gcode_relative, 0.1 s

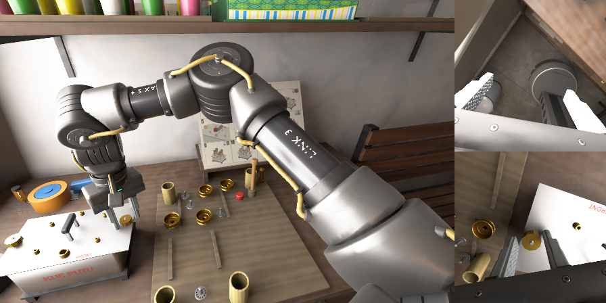R 557 -45 129, 0 0 -100, -18 98 0, 38. L 361 395 281, 0 0 -100, 10 -99 0, 110. Base. Head -34 32. Camera 124 -51 541, 70 -48 -53, -56 -83 0

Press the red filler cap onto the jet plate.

T1 G91 G1 X-0.2 Y-0.9 Z7.3 A0.0 B0.0 C0.0 S38.9
